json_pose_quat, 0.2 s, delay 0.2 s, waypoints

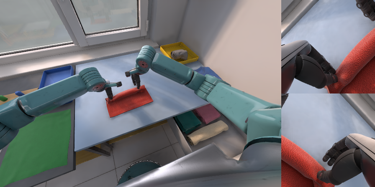R 574 -138 747, -25 3 -97, 97 6 -24, 24, tips 15 27 125, 21 66 125, 4 67 125. L 563 21 732, -18 -4 -98, -98 5 17, 0, tips 15 -34 125, 19 -49 125, 3 -49 125. Base. Head -20 54. Camera 202 -25 1205, 55 -20 -81, -34 -94 0
{"right": {"position": [0.574, -0.138, 0.747], "rotation": [0.101, -0.683, -0.720, 0.073], "gripper": 0.024, "thumb": [0.015, 0.027, 0.125], "index": [0.021, 0.066, 0.125], "middle": [0.004, 0.067, 0.125]}, "left": {"position": [0.563, 0.021, 0.732], "rotation": [0.079, 0.688, -0.720, -0.045], "gripper": 0.000, "thumb": [0.015, -0.034, 0.125], "index": [0.019, -0.049, 0.125], "middle": [0.003, -0.049, 0.125]}, "base": [0.000, 0.000, 0.000], "head": [-0.351, 0.951]}

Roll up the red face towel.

{"right": {"position": [0.570, -0.138, 0.731], "rotation": [0.080, -0.684, -0.723, 0.045], "thumb": [0.015, 0.028, 0.125], "index": [0.020, 0.066, 0.125], "middle": [0.005, 0.067, 0.125]}, "left": {"position": [0.562, 0.022, 0.730], "rotation": [0.081, 0.689, -0.719, -0.051], "thumb": [0.016, -0.052, 0.119], "index": [0.019, -0.037, 0.120], "middle": [0.004, -0.044, 0.123]}, "head": [-0.341, 0.945]}
